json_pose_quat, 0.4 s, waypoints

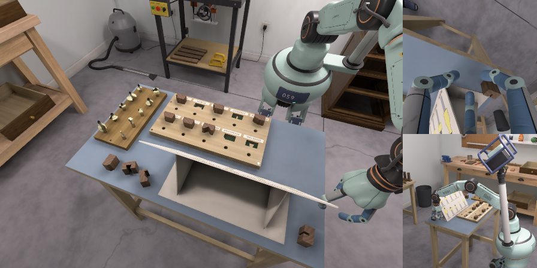R 616 127 57, 10 -14 -98, 99 -10 11, 43, tips 0 -29 147, 26 15 147, -26 15 146. Base. Camera 912 -146 612, -57 -23 -79, -36 93 -1
{"arm": {"position": [0.616, 0.127, 0.057], "rotation": [0.087, 0.741, 0.666, -0.010], "gripper": 0.043, "thumb": [0.000, -0.029, 0.147], "index": [0.026, 0.015, 0.147], "middle": [-0.026, 0.015, 0.146]}, "base": [0.000, 0.000, 0.000]}

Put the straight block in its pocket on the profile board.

{"arm": {"position": [0.696, 0.083, 0.048], "rotation": [0.088, 0.741, 0.666, -0.006], "index": [0.025, 0.015, 0.146]}}
